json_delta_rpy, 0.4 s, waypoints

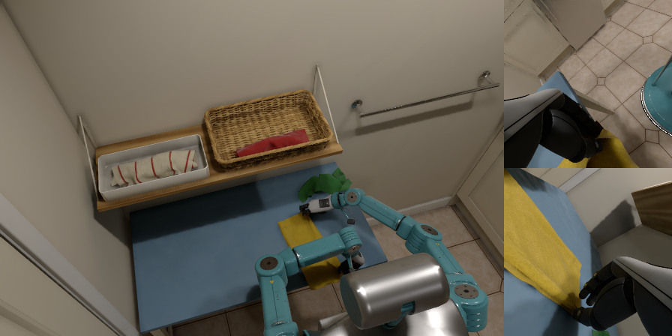R 649 -51 27, 34 24 -91, 14 94 30, 15, tips 15 32 124, 21 61 125, 4 61 125. L 379 -87 29, -1 43 -90, -3 90 43, 14, tips 15 -32 125, 21 -62 126, 4 -61 125. Base. Camera -85 346 1386, 60 -14 -79, -27 -96 -3

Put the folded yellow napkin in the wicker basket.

{"right": {"position": {"x": 10.6, "y": -4.8, "z": 18.2}, "rotation": {"roll": 0.0, "pitch": 0.5, "yaw": -1.0}, "grip": 0.16, "thumb": {"thumb_x": 0.2, "thumb_y": -0.4, "thumb_z": 0.0}, "index": {"index_x": 0.0, "index_y": 2.0, "index_z": 0.0}, "middle": {"middle_x": 0.1, "middle_y": 1.5, "middle_z": 0.0}}, "left": {"position": {"x": -35.0, "y": -1.0, "z": 11.7}, "rotation": {"roll": -1.0, "pitch": -0.1, "yaw": 0.5}, "grip": 0.16, "thumb": {"thumb_x": 0.0, "thumb_y": 1.2, "thumb_z": -0.1}, "index": {"index_x": 0.0, "index_y": -1.2, "index_z": 0.0}, "middle": {"middle_x": 0.0, "middle_y": -1.7, "middle_z": 0.0}}, "base": {"forward": -0.1, "left": 0.0, "turn_left": 0.0}}
